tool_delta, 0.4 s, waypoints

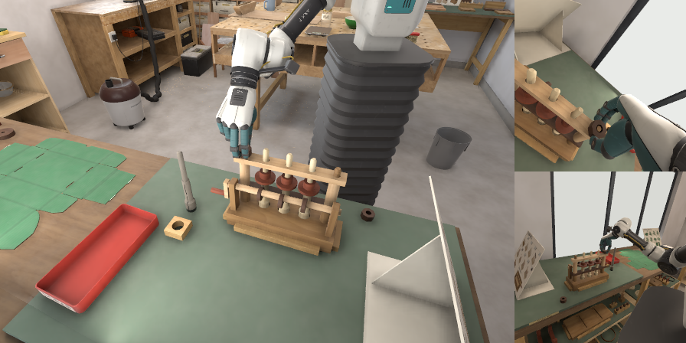R -27 376 531, 1 100 0, -25 0 -97, 27, tips 15 26 124, 24 67 125, 6 69 126, -10 42 56, -22 42 51. Base. Camera 607, 0 65 76, 100 -1 0

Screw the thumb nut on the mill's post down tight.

R500501501500499607484t501514497i498492498m500490497r500501500l501499501 B500500500
